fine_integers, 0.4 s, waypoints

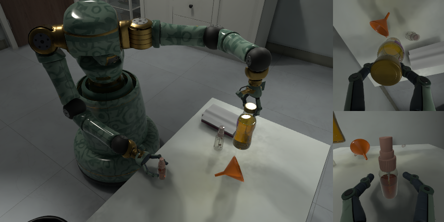R 494 186 42, 64 76 -14, 76 -64 0, 45, tips 0 -29 96, 0 28 97. L 458 479 228, 11 3 -99, -95 -29 -12, 27, tips 0 19 96, 0 -19 96. Camera 1008 124 730, -76 12 -64, 16 99 0
49388,18625,4170,-18384,-8578,-16008,4549,0,-2872,9631,0,2767,9658,45758,47914,22808,-24525,18093,-1133,2722,0,1906,9555,0,-1906,9639

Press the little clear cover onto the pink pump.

49351,18672,4206,-18379,-8576,-16005,4611,0,-2911,9624,0,2795,9659,48685,46572,27035,-24384,18013,-1280,1273,0,-991,7905,0,1997,6846
